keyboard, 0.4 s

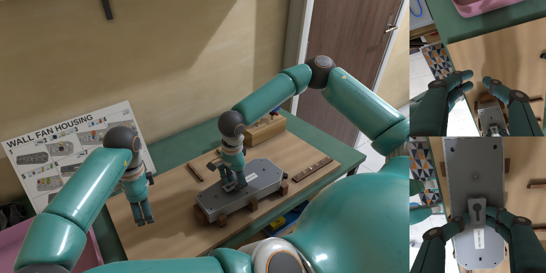R 43 630 577, 1 100 3, -53 -1 85, 24, tips 0 -21 145, 12 20 146, -12 20 146. L -197 561 427, 0 100 0, -25 0 97, 16, tips 0 17 146, 12 -16 147, -12 -15 146. Base. Camera 736, -5 60 80, 100 7 0

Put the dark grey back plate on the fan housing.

R> r4 x15
